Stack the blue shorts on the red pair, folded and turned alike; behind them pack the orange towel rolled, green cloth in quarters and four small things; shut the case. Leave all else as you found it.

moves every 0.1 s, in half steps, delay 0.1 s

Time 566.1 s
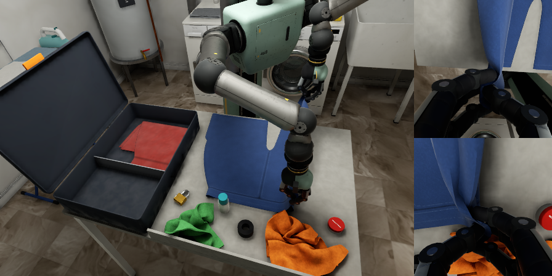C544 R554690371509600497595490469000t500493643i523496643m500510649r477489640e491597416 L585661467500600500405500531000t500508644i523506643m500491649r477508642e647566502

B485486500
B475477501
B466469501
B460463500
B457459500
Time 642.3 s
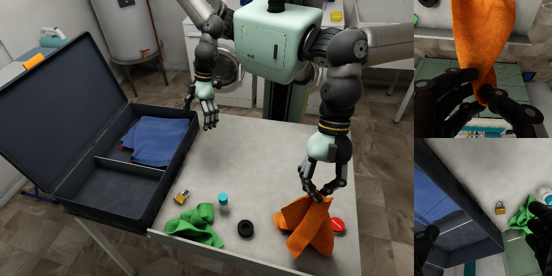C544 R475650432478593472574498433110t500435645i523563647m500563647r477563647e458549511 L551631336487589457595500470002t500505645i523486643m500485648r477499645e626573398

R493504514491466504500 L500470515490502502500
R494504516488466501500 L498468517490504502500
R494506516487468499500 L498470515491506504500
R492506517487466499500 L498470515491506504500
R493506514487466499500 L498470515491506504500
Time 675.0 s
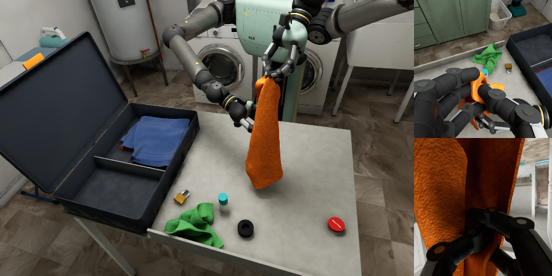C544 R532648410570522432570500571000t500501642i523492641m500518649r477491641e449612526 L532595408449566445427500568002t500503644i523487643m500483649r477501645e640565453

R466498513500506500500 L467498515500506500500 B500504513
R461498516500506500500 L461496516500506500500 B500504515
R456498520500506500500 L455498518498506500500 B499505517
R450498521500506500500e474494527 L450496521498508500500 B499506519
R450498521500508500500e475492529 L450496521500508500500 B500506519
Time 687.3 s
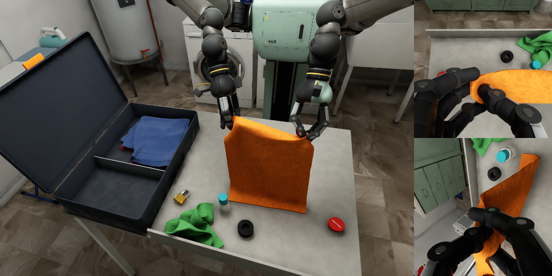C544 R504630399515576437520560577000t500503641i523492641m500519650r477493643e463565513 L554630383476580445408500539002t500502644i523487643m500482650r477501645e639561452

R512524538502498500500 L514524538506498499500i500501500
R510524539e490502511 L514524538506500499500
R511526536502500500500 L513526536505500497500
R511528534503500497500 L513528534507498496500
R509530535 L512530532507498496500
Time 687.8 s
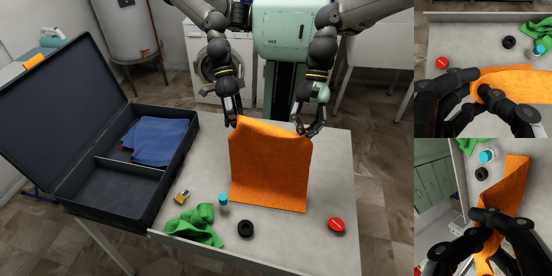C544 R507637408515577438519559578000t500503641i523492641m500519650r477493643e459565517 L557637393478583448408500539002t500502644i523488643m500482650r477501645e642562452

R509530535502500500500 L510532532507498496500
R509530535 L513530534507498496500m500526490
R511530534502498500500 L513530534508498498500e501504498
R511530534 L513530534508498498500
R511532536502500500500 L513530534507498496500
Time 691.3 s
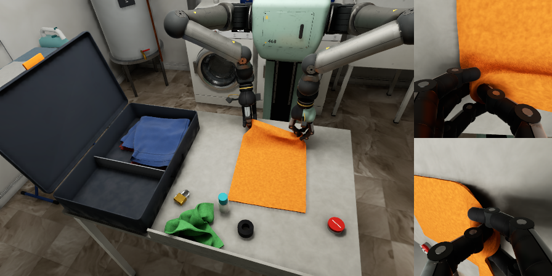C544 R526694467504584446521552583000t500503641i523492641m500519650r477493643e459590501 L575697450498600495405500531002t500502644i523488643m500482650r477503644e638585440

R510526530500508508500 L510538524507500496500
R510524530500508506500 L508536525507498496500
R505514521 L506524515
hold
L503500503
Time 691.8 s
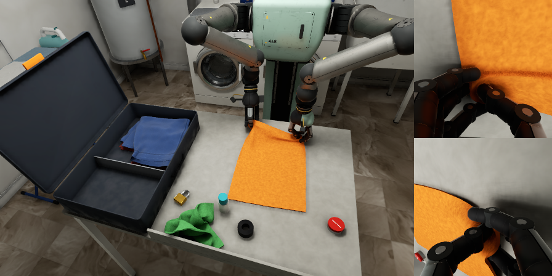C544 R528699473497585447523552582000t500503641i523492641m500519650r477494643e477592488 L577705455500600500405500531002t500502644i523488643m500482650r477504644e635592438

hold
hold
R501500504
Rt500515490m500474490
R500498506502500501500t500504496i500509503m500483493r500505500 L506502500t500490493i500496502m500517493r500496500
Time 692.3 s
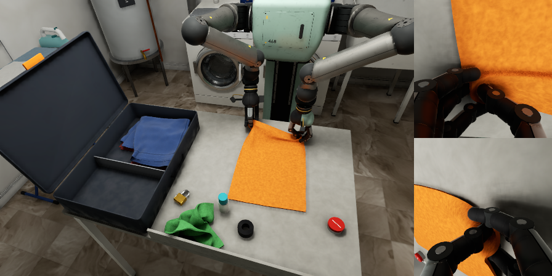C544 R528699473497585447523552582000t500503641i523492641m500519650r477493643e477592487 L576705455500600500405500531002t500501644i523488643m500482650r477505643e635592438

R500496508504500501500t500482503i500525506m500499496r500519503 L508502500t500513500i500487503m500500496r500484502
R501494506504500499500t500467504i500530505m500511497r500532503 L511500501t500528501i500482503m500489496r500471503
R501496506506500499500t500467504i500530503m500514497r500527502 L509500502t500529502i500483503m500487497r500472503e504494501
R503496505t500473502i500519501r500520501 L504498501t500528501i500485502m500486498r500478502
R501496506504500501500t500486500i500511500r500512500 L504498501t500514500i500489501m500492499r500486500
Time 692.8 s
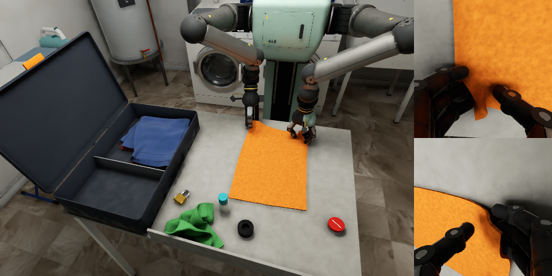C544 R528699473497587450522549584034t500476645i523523646m500527647r477523646e476591488 L578706454500600500405500530034t500524645i523473646m500472647r477479646e636591438

R501496506504500501500t500494500i500505500m500502500r500506500 L506498499t500506500i500491501m500498500r500493500
R503496503504500501500e497488505 L506500499m500501501
R503494503504500501500 L504500501t500499500
R501494506506500500500 L506498500i500498500m500503500
L506498500t500497500i500501500m500502500r500501500
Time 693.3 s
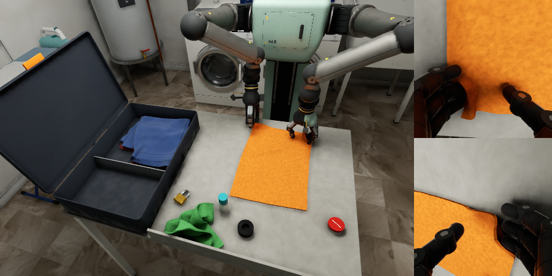C544 R529698474496589454522546586047t500467645i523531646m500531646r477531646e476588489 L580705454500600500405500530048t500533645i523466647m500467647r477469646e638591438

R501496504504500499500 L506500500t500492499i500504500m500503500r500504500
R503496503504500501500 L506500500t500490498i500506499m500505499r500506499
R503494503504500501500 L506498500t500501500i500502500m500501500r500499500
R503494503504500501500 L506498500t500505501m500499500
R501496506504500501500 L504500501r500496501
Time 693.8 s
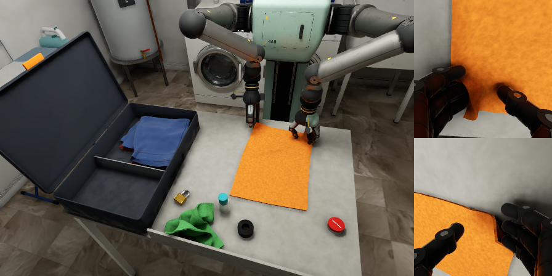C544 R529697475496591458522542588047t500467645i523531646m500531646r477531646e476587490 L581705453500600500405500530039t500528644i523470646m500471646r477472646e640591439

R501496506504500501500 L504500501
R501496504504500501500 L506500500
Li500498501
R501498504502500500500
hold
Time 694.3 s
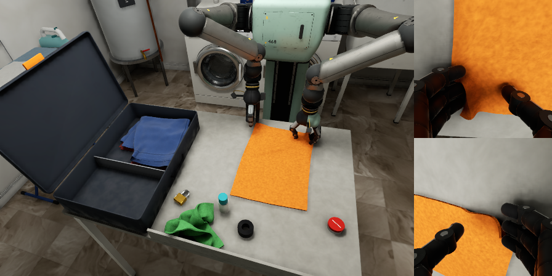C544 R529696475496592461522539589047t500467645i523531646m500531646r477531646e475585490 L582705453500600500405500530045t500532645i523470646m500469647r477469647e641591439

Li500497501
hold
Li500497500
hold
R502500501
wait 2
L500498502
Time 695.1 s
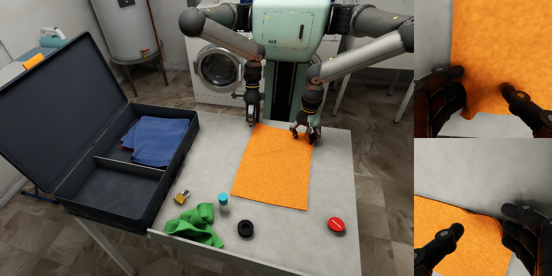C544 R529697476496592461522539590047t500467645i523531646m500531646r477531646e475586490 L582705453500600500405500530045t500532645i523469647m500469647r477469647e641591439

hold
R503490503506502500500 L500488502500492500500
R506478507516510500500 L500468502500480500500
R508472506521514501500 L500458502500470500500
R509476504521512501500 L500464502500466500500i500499500
R509484502516508500500 L500474502500466500500i500501500
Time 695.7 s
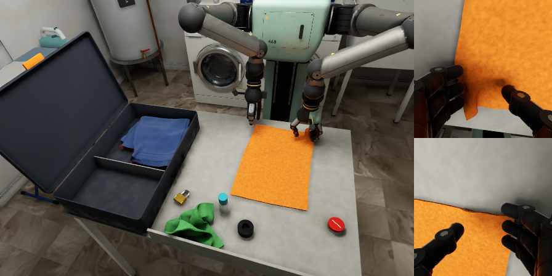C544 R530693476494595471527530592047t500467645i523531646m500531646r477531646e476581492 L582700453500600500402500518045t500532645i523468647m500469647r477469647e643588440

R506492499510504499500 L498480500500466500500
R503494497506502499500 L497484503500466500500
R503494497506500499500 L499486502500466500500i500501500e500490502
R504496499506500499500 L499486502500466500500
R506496499506502499500 L497486503500466500500
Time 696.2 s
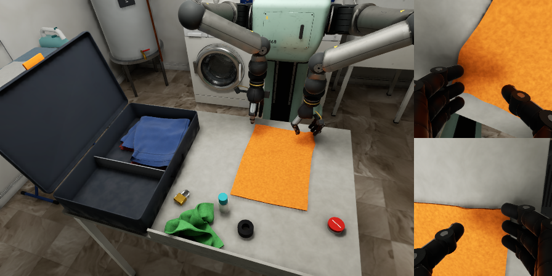C544 R532691476494598481531520593047t500467645i523531646m500531646r477531646e476580493 L582695453500600500401500486045t500532645i523468647m500469647r477469647e645586441

R506496499505502497500 L497488505500466500500
R505496497505500497500 L497488505498466500500
R505496497506500499500 L497490505498466500500
R507496496506500499500 L497490505500466500500
R507496496506502499500 L497490505500466500500
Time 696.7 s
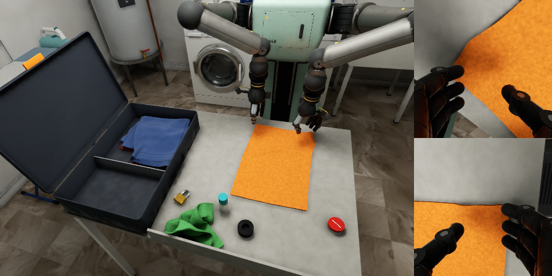C544 R533690475495599486532515594047t500467645i523531646m500531646r477531646e475580493 L581692454500600500411499455045t500532645i523469647m500469647r477469647e645585441

R505498497506502499500 L497492505500468498500
R505498495506500499500 L495494505500466500500
R505498495505500497500 L493494506500466500500
R506498492505502497500 L495494505500466500500e494494501
R504498493506502499500 L495494505500466500500
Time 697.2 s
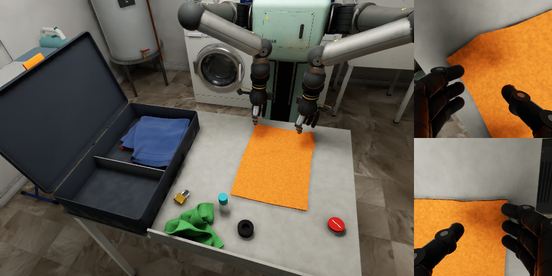C544 R535689473497600492533509594047t500467645i523531646m500531646r477531646e475580492 L580690454500600500430500429045t500532645i523469647m500469647r477469647e645585441

R504498493506500499500 L495494505500468500500
R506498492506500499500 L495496505500468500500
R506498490506500499500 L495498505500466500500
R505498488506500499500 L493498506500466500500
R504498491503502497500 L493498506500474500500
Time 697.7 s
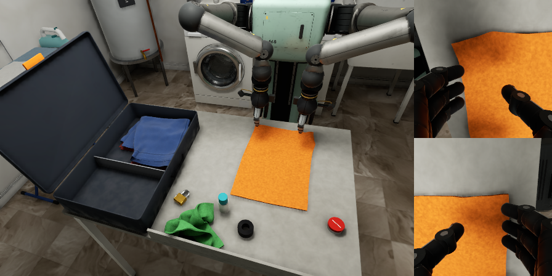C544 R536689471499600498533502594047t500467645i523531646m500531646r477531646e476581492 L579689455500600500456500410045t500532645i523469647m500469647r477469647e644585441

L497498505
R500498502500500500500
hold
hold
R505512503502500500500 L504510499
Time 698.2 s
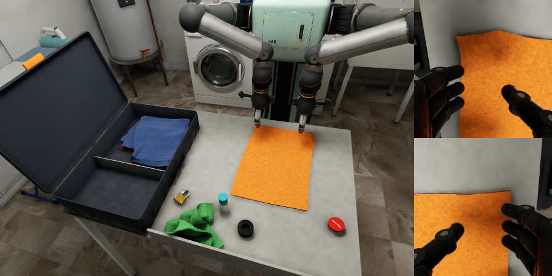C544 R537689469500600500534500594047t500467645i523531646m500531646r477531646e476582491 L578689456500600500466500406045t500532645i523469647m500469647r477469647e643586441

R511524501 L508522498501500498500
R513528503502500500500e516518483 L510528498
R513528501502500500500e515516486 L508528498502500500500
R513528503e513520486 L508528498
R513526503502500500500e511522487 L510526498502500500500
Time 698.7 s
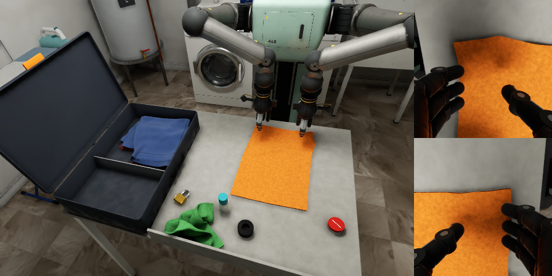C544 R540695469500600502534498594047t500467645i523531646m500531646r477531646e479585488 L580695455501600502466502406045t500532645i523469647m500469647r477469647e643589439

R511526503504500499500e511522487 L510526498502500500500
R511528503 L508526498502500500500
R507524502 L504524501502500500500
R502520501 L500520502
R500516502 L499516502
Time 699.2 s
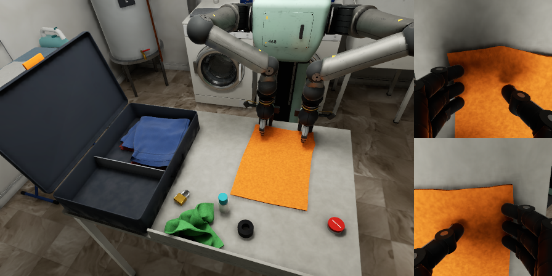C544 R543702469501600504534496594047t500467645i523531646m500531646r477531646e482591485 L582702454501600504466504406045t500532645i523469647m500469647r477469647e644594439

R499512502 L499512502
R499510502 L500510502
R499508502 L500508502
hold
hold
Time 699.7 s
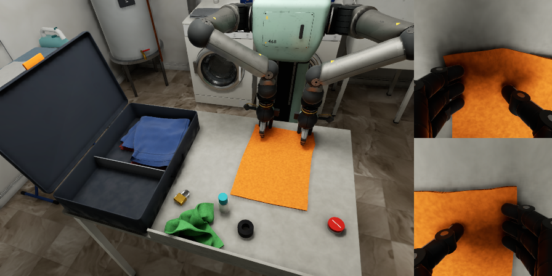C544 R543706469501600504534496594046t500467645i523531646m500531646r477531646e483593484 L582706454501600504466504406045t500532645i523469647m500469647r477469647e643597438

hold
R498502500t500503500i500497500m500497500r500497500 L500502500t500496500i500504500m500503500r500504500
R498502499t500504500i500496500m500496500r500495500 L500502498t500495500i500505500m500505500r500505500
R497502497t500504500i500495500m500496500 L499502496t500495500i500505500r500505500
R497502497500500500500t500504500i500496500m500496500r500495500 L499502496t500495500i500505500m500505500r500505500
R497502497t500504500i500496500m500496500r500495500 L499500496t500495500i500505500m500505500r500505500
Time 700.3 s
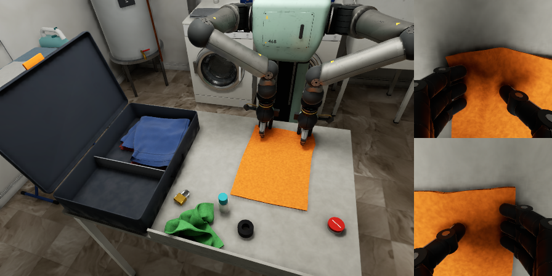C544 R542706469501600504534496594041t500470645i523528646m500528646r477528646e483593484 L582706453501600503466503406038t500529645i523472647m500473647r477473647e643597438

R497502497t500504500i500496500m500496500 L499500496t500495500i500505500m500505500r500505500
R497502497t500504500i500496500m500496500r500495500 L499502496498500500500t500495500i500505500m500505500r500505500
R497502497498500500500t500504500i500496500m500496500r500496500 L498502499t500495500i500505500m500505500r500505500
R497502497i500496500m500496500r500496500 L500500498t500495500i500505500m500505500r500505500
R497502497t500504500i500496500m500496500r500496500 L499500496t500495500i500505500m500505500r500505500
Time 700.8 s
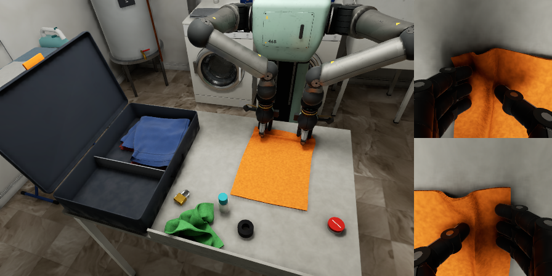C544 R542706467501600503533497594031t500475644i523523646m500523646r477522646e482593484 L581706452501600503466503406026t500523645i523479647m500479647r477480647e643597438

R497502495i500496500m500496500r500496500 L499502494t500495500i500505500m500505500r500505500
R497502495t500503500i500496500m500496500r500496500 L497500497t500495500i500505500m500505500r500505500
R497502497t500503500i500496500m500496500r500496500 L497500497t500496500i500505500m500505500r500505500
R497500497t500503501i500496500m500496500r500496500 L499502496498498500500t500495500i500505500m500505500r500506500
R497500495498500500500t500503501i500496500m500496500r500496500 L499500496t500495500i500505500m500505500e498496500
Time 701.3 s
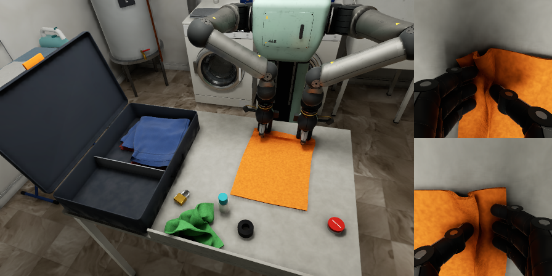C544 R541706466501600503533497594021t500480644i523518646m500518646r477517646e482593484 L581706450501600503466503406013t500516645i523485647m500485647r477486647e643597438

R499502494i500496500m500496500r500496500 L499500496t500496499i500503499m500503499r500503499e498494500
Rt500504500i500496500m500496500r500496500 Lt500487494i500508497m500509497r500508497
Rt500504500i500496500m500496500r500496500 Lt500479490i500512495m500513495r500512495
Rt500504500i500496500m500496500r500496500 Lt500483492i500509496m500511496r500510496
Rt500504500 L500500500t500487494i500505499m500509497r500506498
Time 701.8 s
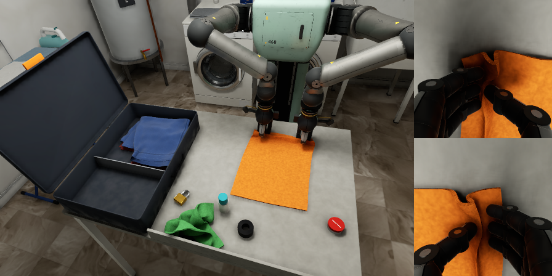C544 R541706465501600502533498594011t500484645i523513646m500513646r477512646e482594484 L581706449500600502467502406002t500510643i523494645m500489646r477494645e643596438

R499502502t500509497i500496499m500496499r500496499 Lt500489495i500502500r500504499
Rt500518492i500491497m500491497r500491497 Lt500491496i500501500m500508497r500502499
Rt500523488i500488495m500488495r500489495 Lt500492497m500507498r500502499
Rt500518490i500491496m500489496r500492496 Lt500494497i500499500r500501499
Rt500515493i500496498m500490497r500495498 Lt500495498m500506499r500501500
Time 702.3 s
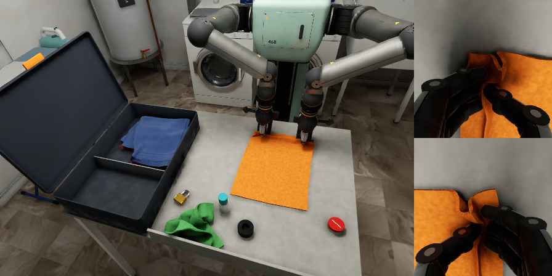C544 R541706465501600502533498594004t500490644i523505644m500511646r477506645e482593484 L581706449501600502467502406003t500510644i523496644m500489647r477495645e643596438

Rt500512494i500499500m500491497r500497499 Li500499501r500501500
R499498502t500510495i500500501m500492498r500498500 L500496502t500496499i500499501m500505499
R499482502498500500500t500510496i500501501r500499500 L500480502498500500500t500497499r500501500
R499462502496500501500t500509496m500493498 L500460500496500501500i500499500
R499450502496500501500t500508497e499462511 L499450502496500501500t500498499i500499500r500501500
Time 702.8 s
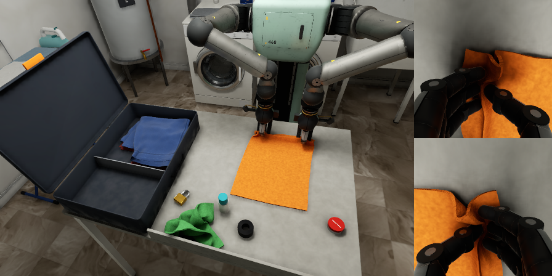C544 R541703464501600501533499594004t500491643i523504644m500512646r477505645e482592485 L581703449500600501467501406003t500510644i523494646m500489647r477493646e643595438

R499448502496500501500t500506497m500493498r500499500 L499448502496500501500t500499500m500503499r500501500
R498450500i500501500 L499448502i500499501r500499500
R498452499t500504498m500494498r500500501 L499450502498498500500t500499500
R500450498499498502500i500502501m500494499 L499448502t500499500
R500448500t500503499 L500448502
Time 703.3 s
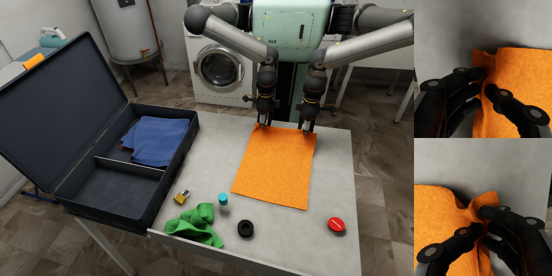C544 R541690464500600499533501594004t500491644i523505645m500513647r477506646e481583488 L580690449499600498468498405004t500511645i523492646m500490647r477492646e646587441

R500448502m500495499r500501500 L501448504498500500500t500499500
R499450502498500500500t500502500 L499450504e505468513
R498450500i500501501 L497450503498498500500e503468514
R498448500498498500500t500501500m500496499 L499450502e506468515
R498448500i500501501 L501452504e505462519
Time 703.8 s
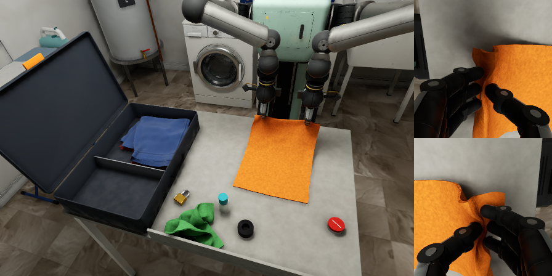C544 R540676464499600497532503595005t500490644i523506646m500512647r477507646e480574493 L580676449499600497468497405004t500512645i523492647m500490647r477492646e649578444

R498448500i500501500 L499448502498498500500e502452524
R500450502498500500500 L499448502e504458524
R499450502t500501500 L499450504498500500500
R499450502498498500500 L499450504498500500500
R500448502496498501500t500501500e504468522 L499448502496500501500
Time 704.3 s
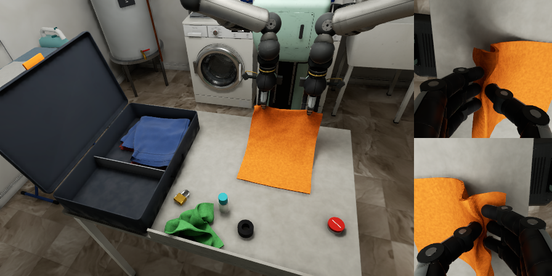C544 R540662464499600496531505595005t500490645i523507646m500512648r477507646e479567498 L580662450498600495469495405004t500512645i523492647m500490647r477492646e652568450

R500450502494500501500t500501500r500501501 L499450502496500501500e505464526
R499448504494500501500 L500448506494500501500e505454534
R500448506495500503500e507462529 L500448508494498501500e506460531
R500450508497500503500r500499500e513454536 L500450508496500501500
R501448506496500501500e511458534 L501448506494500501500
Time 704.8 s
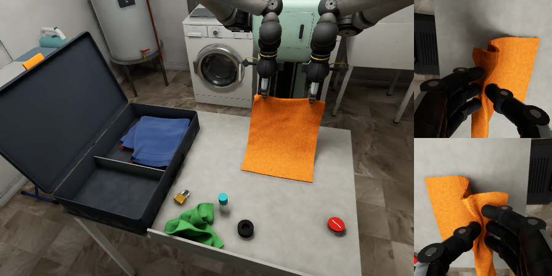C544 R540649464497600491530510595005t500489645i523507646m500511647r477508647e480557505 L580649450497600491470490405004t500512645i523492647m500490647r477492646e654558458

R501450506494500501500 L501450506494500501500e508468531
R500450506494500501500 L501450510494500501500e506462540
R500450508494500501500 L501450512494500501500e508468537
R501450510494500501500 L501450512494500501500e507478529
R501450510494500501500e509470535 L501450510496500501500e508482525
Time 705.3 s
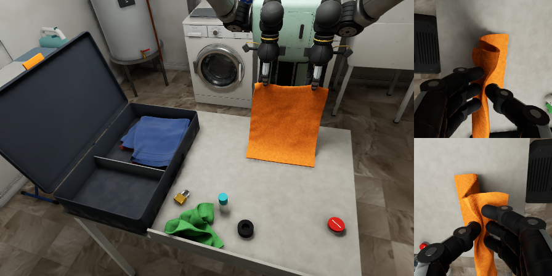C544 R540635465495599486530515594005t500489645i523507646m500511647r477507647e481549514 L581635452495599486470485406004t500512645i523492647m500490647r477492646e657550467

R502450510494500501500e515462544 L501450512496500501500
R503450512495500503500e514468540 L502450514494500501500
R502450516e510478532 L504450515
R504452517498500500500e505482528 L504452517498500500500
R505454519 L505456521
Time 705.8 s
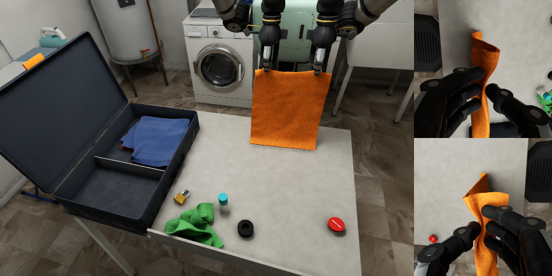C544 R541622468494598482530519593005t500489645i523507646m500511647r477507647e484541524 L581622455494598482470481407004t500512645i523492647m500490647r477492646e660545475

R506460523 L506460523
R504476517 L504476517
L500490508
hold
hold
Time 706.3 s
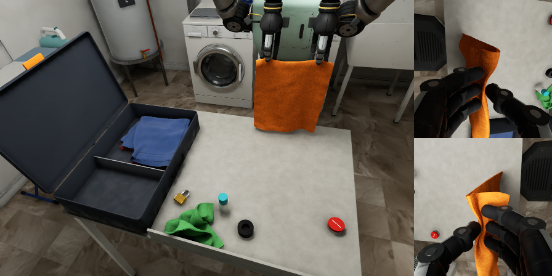C544 R542615472494598481530520593005t500489646i523507646m500511647r477507647e485538529 L582615459494598481470480407004t500512645i523492647m500490647r477492646e662543479

hold
hold
R500498506 L499498504498500500500
L499498504
hold
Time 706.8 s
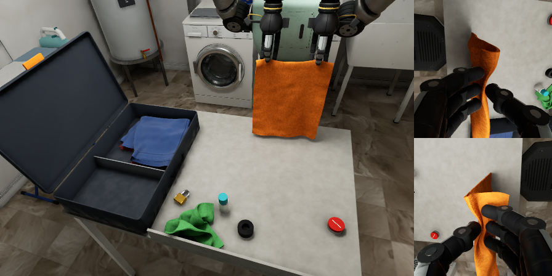C544 R542615472494598481530520593005t500489646i523507646m500511647r477507647e485538529 L582615459494598481470480407004t500512645i523492647m500490647r477492646e662543479

R500498502
hold
hold
hold
hold
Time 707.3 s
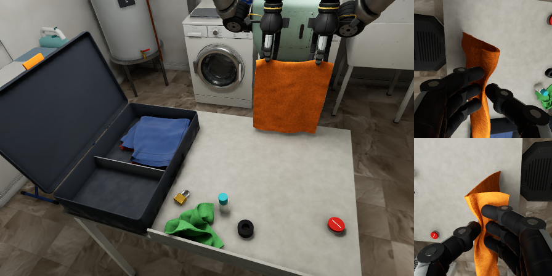C544 R542615472494598481530520593005t500489646i523507646m500511647r477507647e485538529 L582615459494598481470480407004t500512645i523492647m500490647r477492646e662543479

hold
hold
hold
hold
hold
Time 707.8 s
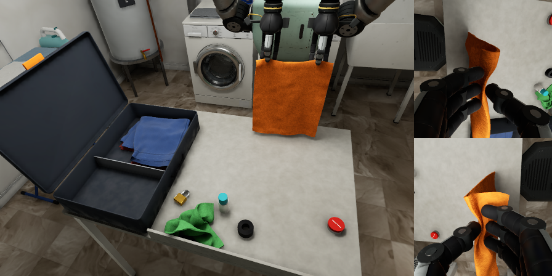C544 R542615472494598481530520593005t500489646i523507646m500511647r477507647e485538529 L582615459494598481470480407004t500512645i523492647m500490647r477492646e662543479

hold
hold
hold
hold
hold
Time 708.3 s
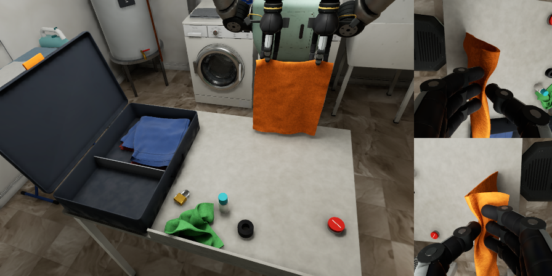C544 R542615472494598481530520593005t500489646i523507646m500511647r477507647e485538529 L582615459494598481470480407004t500512645i523492647m500490647r477492646e662543479

hold
hold
hold
R498516499 L498518499
R496534493 L496536493
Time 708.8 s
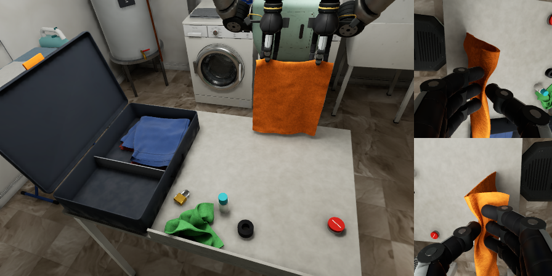C544 R542616472494598481530520593005t500489646i523507646m500511647r477507647e485538529 L582616459494598481470480407004t500512645i523492647m500490647r477492646e662543479

R494542483498500500500 L494540483
R492538477 L492536477498500500500
R489530474496500501500 L491530473496500501500
R489526472 L491526471496500501500
R488524470496500501500 L490522468496500501500e486506485
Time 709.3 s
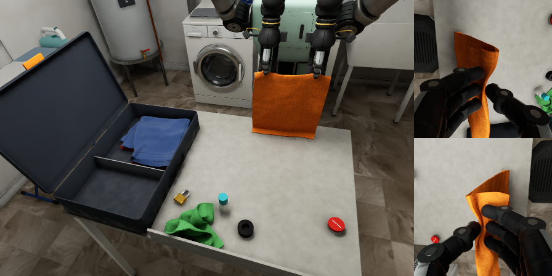C544 R540626465493598480530521593005t500489646i523507646m500511647r477507647e484541522 L580626452494598480470479407004t500512645i523492647m500490647r477492646e659546473

R487522466496500501500 L487522466496500501500
R487520466496500501500e504508483 L487522466496500501500
R487522466496500501500e506508482 L489522466496500501500
R489524466496500501500 L490524468497500503500
R490526468496500501500 L490524470497500503500
